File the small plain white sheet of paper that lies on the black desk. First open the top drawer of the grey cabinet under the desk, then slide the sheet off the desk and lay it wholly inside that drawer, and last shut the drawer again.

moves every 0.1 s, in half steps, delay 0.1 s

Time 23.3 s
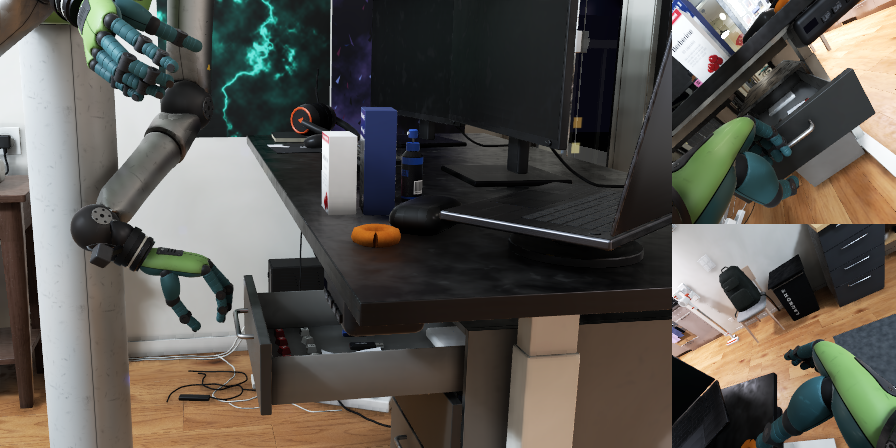C513 R455503470589545504492523403096t515488623i521606624m504606625r487607622l472604602e344523506 L450605530536593503407536492027t515474624i521432625m504432625r487432622l472430609e432526597

hold
hold
L520500503501500497500t500504500i500496500m500496500r500496500l500496500
L541502508502500495500t500509500i500491500m500491500r500490500l500490500
L555504511502500493500t500514500i500486500m500486500r500485500l501488500
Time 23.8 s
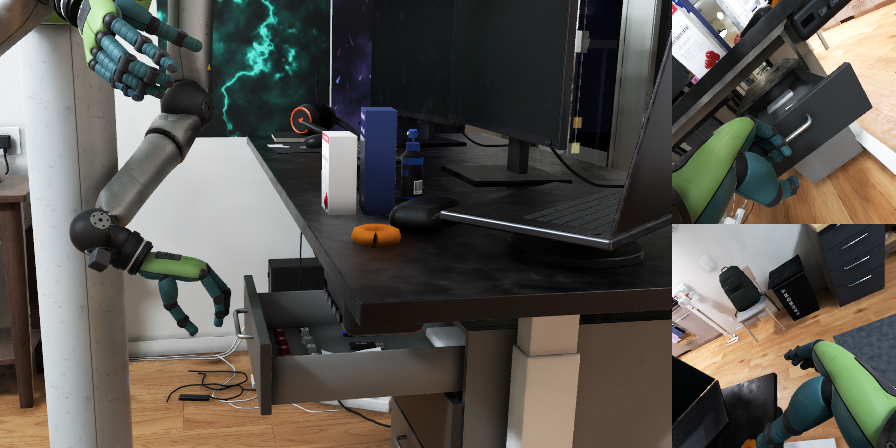C513 R455503470589545504493523403096t515488623i521606624m504606625r487607622l472604602e344523506 L453606530537593503408537492030t514476624i521431625m504430625r487430622l472428609e434526598

L562504511499500492500t501517500i500483500m500483501r500483500l500483499
L585506515500500489500t501519500i500477500m500480502r500483501l500484498e544500509
L596506517501500487500t500519500i500474499m500472500r500479499l499484496e552498508
L604506521501500487500t500517500i500470496m500468498r500481499l500487494e552496508
L607506522500500489500t500513498i500486498m500468496r500488499l500490495e550496509
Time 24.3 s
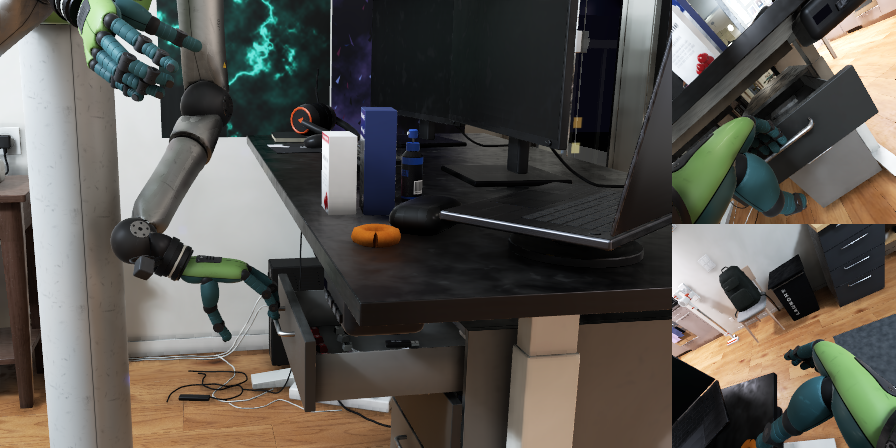C513 R455503470589545504493523403096t515488623i521606624m504606625r487607622l472604602e344523506 L471607534545589504411545493074t515499625i521406625m504414625r487408622l472406607e442526599

L608506521500500489500i500495499m500489499r500494500e549494505
L613506522500500489500r500497500e548492501
L608506519500500489500i500502501e544490498
L604506521500500489500t500501500e542490493
L595506520501500491500m500498500
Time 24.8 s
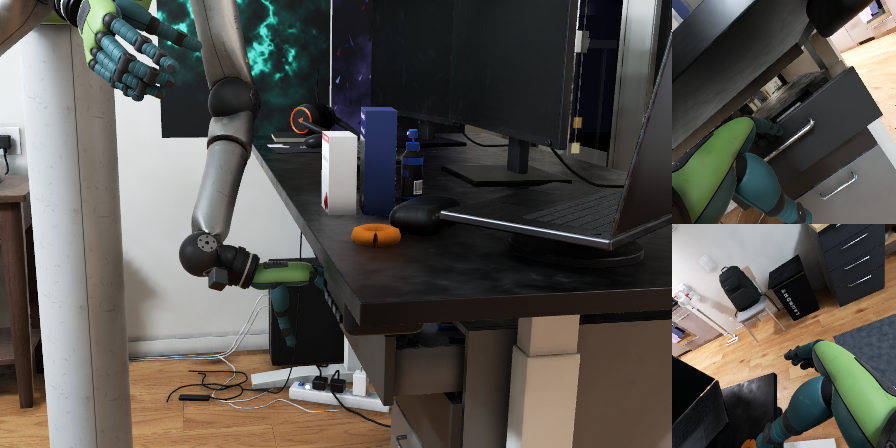C513 R455503470589545504493523403096t515488623i521606624m504606625r487607622l472604602e344523506 L502608540554584504416554493096t515512623i521393624m504392625r487393621l472396602e457524600

L583504516
L562504511501500497500m499498500
L548504510499500496500
L537504507m500498500
L530502506499500498500m500499500
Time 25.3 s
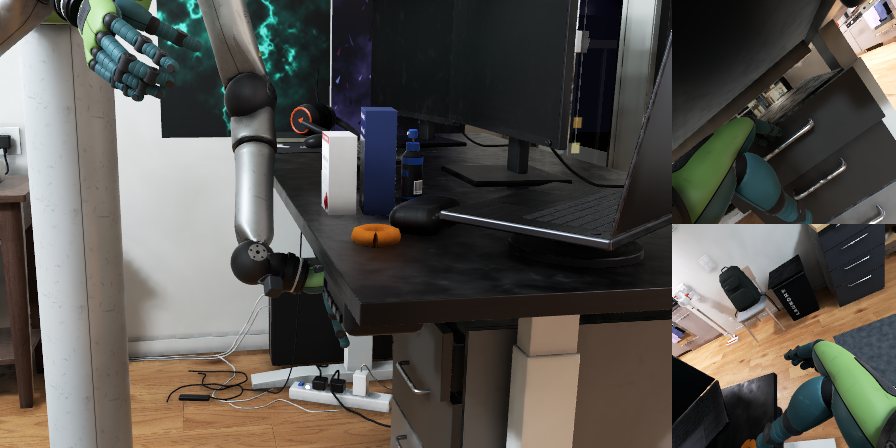C513 R455503470589545504492523403096t515488623i521606624m504606625r487607622l472604602e344523506 L519609543558581505419558493096t515512623i521394624m504392625r487393621l472396602e461522597

L516500503m500502500
L500500500m500502500
L480500497501500502500m500501500
L456498491
L435496486501500502500
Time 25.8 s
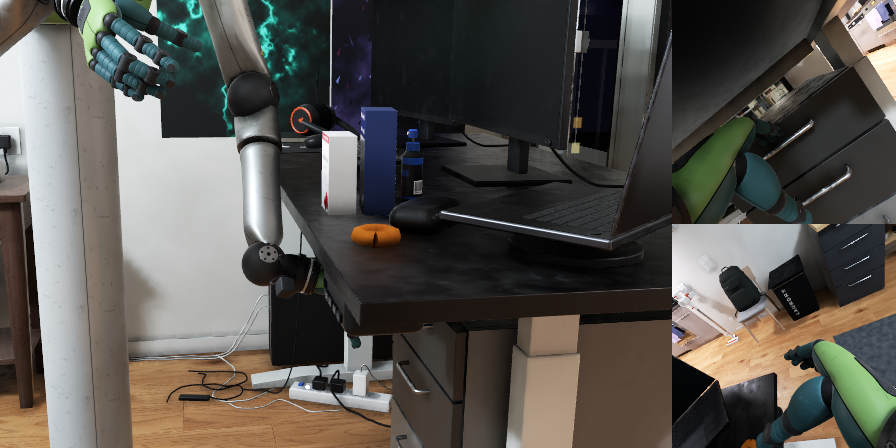C513 R455503470589545504493523403096t515488623i521606624m504606625r487607622l472604602e344523506 L520609544558581505419558493096t515512623i521394624m504393625r487393621l472396602e461523598

L424496486499500503500e477508507
L422496486500500504500
L430496486
L445498489501500502500
L463498493
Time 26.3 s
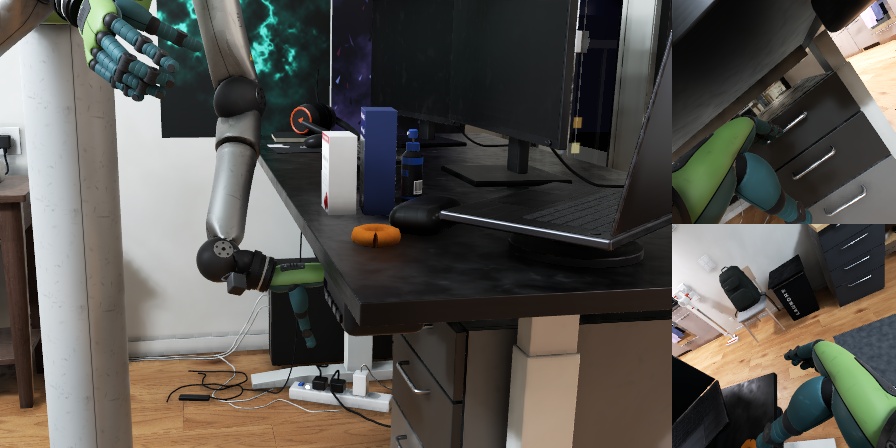C513 R455503470589545504493523403096t515488623i521606624m504606625r487607622l472604602e344523506 L501608540556583505418557493096t515512623i521394624m504393625r487393621l472396602e454524599

L482498496
hold
hold
hold
hold
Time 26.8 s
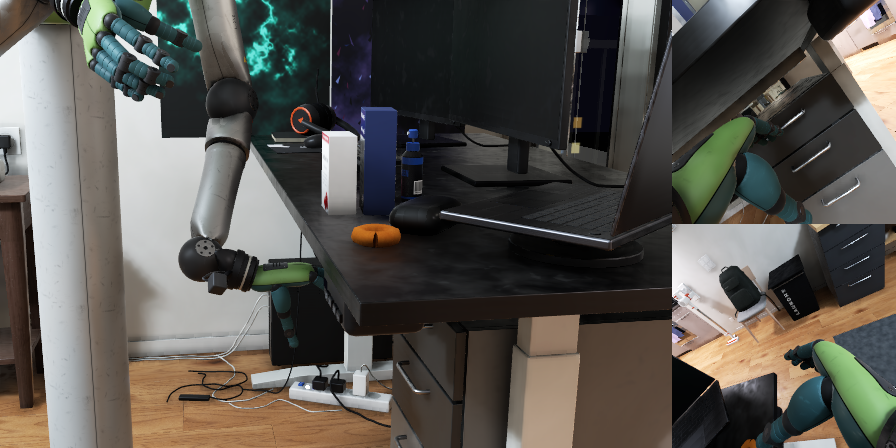C513 R455503470589545504493523403096t515488623i521606624m504606625r487607622l472604602e344523506 L497608539556583505418556493096t515512623i521394624m504393625r487393621l472396602e452525599

hold
hold
hold
hold
hold
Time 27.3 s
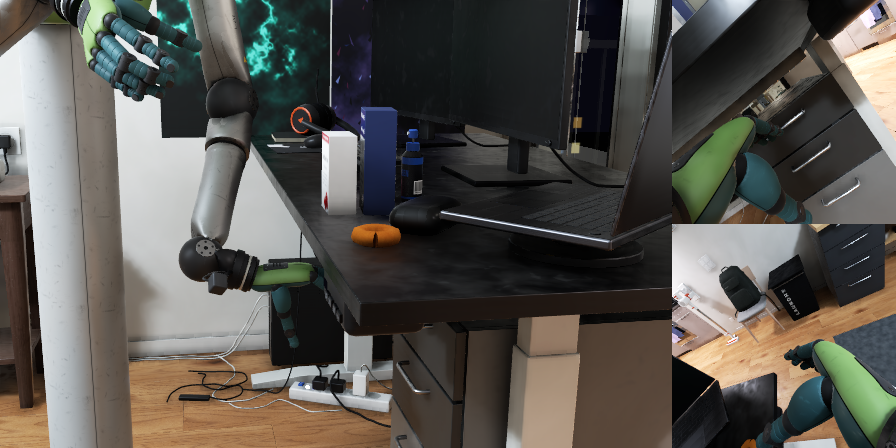C513 R455503470589545504493523403096t515488623i521606624m504606625r487607622l472604602e344523506 L497608539556583505418556493096t515512623i521394624m504393625r487393621l472396602e453525599

done
